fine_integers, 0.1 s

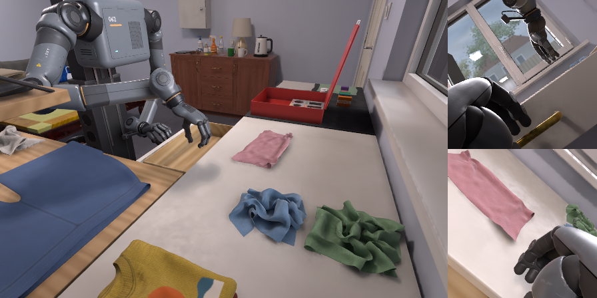R 539 -196 832, 0 0 -100, 100 6 0, 33, tips 17 22 124, 26 72 125, 6 72 125, -15 72 121. L 266 -28 692, 78 -13 -61, -61 7 -79, 29, tips 17 -24 123, 26 -70 125, 6 -70 125, -15 -69 120. Base. Camera 920 -859 1199, -34 81 -47, 92 39 0
53891,-19635,83228,-21529,-22847,-9,3312,1652,2203,12365,2577,7168,12477,560,7163,12466,-1480,7169,12081,26558,-2828,69243,-15859,18087,-9097,2887,1668,-2443,12326,2559,-6981,12501,560,-6979,12470,-1460,-6936,12039,0,0,0

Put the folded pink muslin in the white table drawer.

53898,-19625,83251,-21528,-22847,-13,3304,1667,2246,12369,2569,7175,12475,560,7170,12462,-1471,7176,12077,25739,-2720,69857,-15857,18083,-9101,2965,1673,-2391,12329,2516,-7025,12498,560,-7011,12480,-1452,-6950,12133,21,0,1
